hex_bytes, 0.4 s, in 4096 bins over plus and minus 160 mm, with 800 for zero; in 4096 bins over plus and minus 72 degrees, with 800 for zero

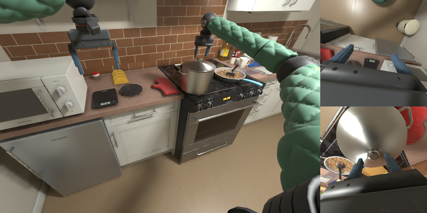R 285 270 940, 2 97 25, -100 1 7, 62. L -215 176 449, 0 100 0, -93 0 -36, 110. Camera 1456, 0 61 79, 100 0 0

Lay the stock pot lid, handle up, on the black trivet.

7E97EB97F8008008007088027FC7FF800800800000
